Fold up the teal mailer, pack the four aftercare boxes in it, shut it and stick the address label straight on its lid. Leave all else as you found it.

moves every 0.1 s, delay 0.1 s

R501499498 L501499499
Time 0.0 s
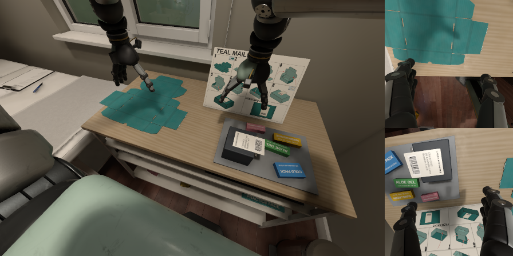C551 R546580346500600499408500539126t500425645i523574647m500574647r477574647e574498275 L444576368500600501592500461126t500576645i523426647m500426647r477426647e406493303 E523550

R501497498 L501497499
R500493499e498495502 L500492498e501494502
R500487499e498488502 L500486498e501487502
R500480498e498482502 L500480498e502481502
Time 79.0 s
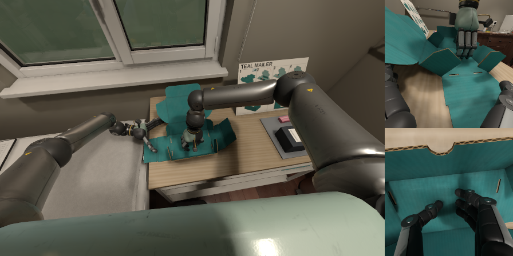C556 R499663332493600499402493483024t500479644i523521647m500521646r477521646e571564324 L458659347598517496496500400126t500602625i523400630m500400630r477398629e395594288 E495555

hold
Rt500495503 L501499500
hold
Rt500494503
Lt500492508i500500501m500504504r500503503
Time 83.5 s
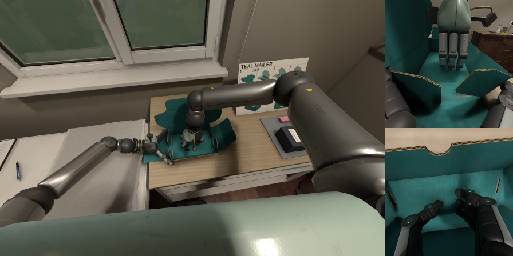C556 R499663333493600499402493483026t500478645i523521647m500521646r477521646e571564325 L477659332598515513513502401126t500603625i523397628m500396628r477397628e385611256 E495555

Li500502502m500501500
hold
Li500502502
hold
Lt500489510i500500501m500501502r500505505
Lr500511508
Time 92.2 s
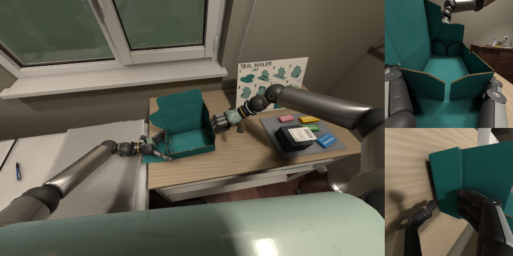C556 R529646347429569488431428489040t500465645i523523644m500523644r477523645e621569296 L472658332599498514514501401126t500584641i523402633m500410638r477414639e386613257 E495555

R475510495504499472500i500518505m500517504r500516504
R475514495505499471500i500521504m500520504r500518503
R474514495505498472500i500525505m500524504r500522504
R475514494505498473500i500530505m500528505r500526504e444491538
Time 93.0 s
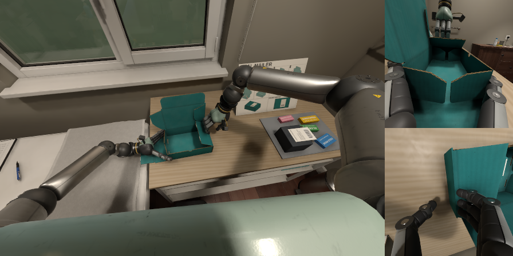C556 R528647349474596496405473484049t500466645i523531647m500533647r477533647e604560314 L470658333599500517517501401126t500584641i523406636m500412639r477415640e387613256 E495555

Rm500518501r500513501 Li500510507r500511505
Ri500519501m500516501r500509501
Ri500517501m500512501r500505501
Ri500513501m500507501r500498500
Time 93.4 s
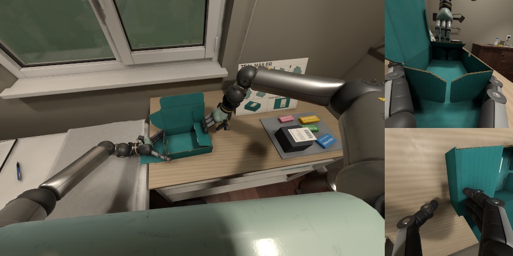C556 R526647349472596496405472483058t500469645i523538648m500545649r477544649e606561312 L469658333599500516516501401126t500584640i523407637m500412639r477415640e386612256 E495555

Ri500507501m500490500r500487499
Ri500491499m500483498r500485498
Ri500482498m500485499r500484498
Ri500483498m500484498r500485498 L502500499
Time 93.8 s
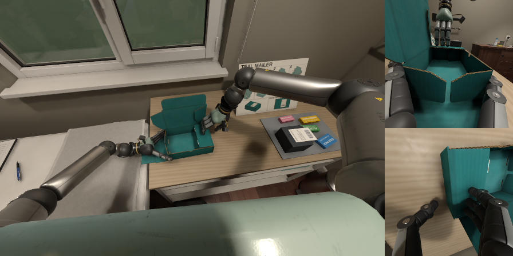C556 R525648348473596496405472483053t500469645i523544649m500540648r477537648e605561312 L471658332599499516516501401126t500584641i523407637m500412639r477415640e386613255 E495555

Ri500489499m500487498r500488498
Ri500494499m500489497r500491498
Rm500491498
Ri500497499
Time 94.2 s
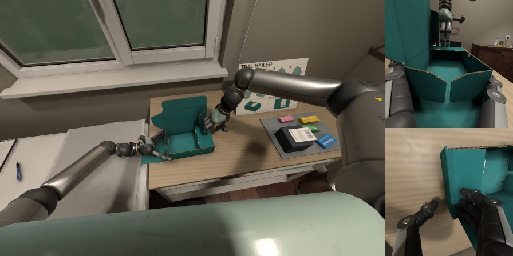C556 R525648348473596497405473483041t500469645i523531647m500527646r477526646e605561312 L471658332599499516516501401126t500584641i523408638m500412640r477415640e387613256 E495555

Rr500497500
Ri500498499m500496499r500499500
Ri500499500m500497499
Rr500501501
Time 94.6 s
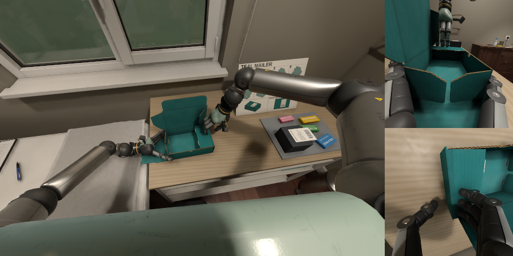C556 R525648348473596497405473483040t500469645i523528646m500526646r477524645e605561312 L471658332599499516516501401126t500584641i523408638m500412640r477415640e387613256 E495555

Ri500500501m500498500r500501501
Rm500499500r500502501 L501501499501500497500
Rm500501501r500502501 L501502499501500495500
Rr500503501
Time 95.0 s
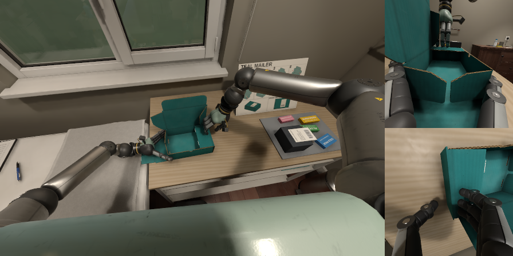C556 R525648348473596497405473483039t500469645i523529647m500525645r477525646e605561312 L470658332599498516516501401126t500584641i523408638m500412640r477415640e387613256 E495555

R501503500499500499500m500502501r500503501 L501503499501501496500
Rm500502501r500504501
R501503499m500503501
Rr500504501 Lt500500499i500496497m500496498r500499500
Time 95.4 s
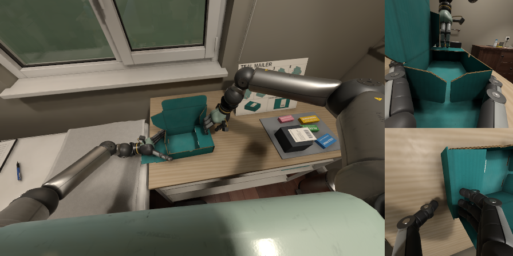C556 R525648348473596496405473483040t500469645i523530647m500526646r477526646e604561313 L470658333599498516516501401126t500584641i523408638m500412640r477415640e387613256 E495555

Rm500503501r500504501 Lt500502498i500493494m500494496r500498499
Ri500498499m500504501r500505501 Lt500503498i500492493m500493495r500498499
Li500493494
Rm500503501 Lt500500501m500501500r500502500
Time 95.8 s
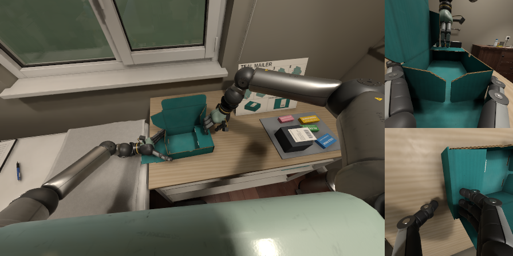C556 R526648348473596496405473483041t500469645i523529647m500528646r477528647e605561312 L470658333599498516516501401126t500586639i523404634m500406636r477413639e387613256 E495555

Lt500498502i500496497m500503502r500504501
Rm500503501 Lt500495504i500500501r500506503
Ri500498500 Lt500496502i500504503m500504503r500503502
Rr500501500 Lm500506505r500504504
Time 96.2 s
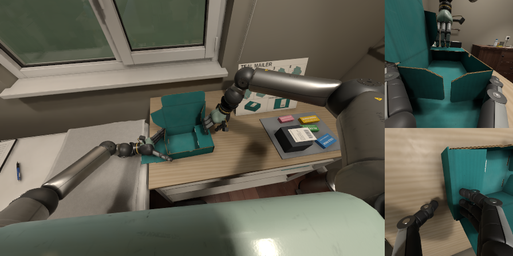C556 R526648348473596496405473484042t500469645i523529646m500528646r477530647e605561312 L470658333599498516516502401126t500587639i523401632m500407636r477413638e387613256 E495555

Lt500498501i500505504m500507505
Lt500496501i500507505m500508505r500506504
Lt500494502i500507505m500509505r500508504
Rm500501501r500500499 Lt500492504i500507505r500508504
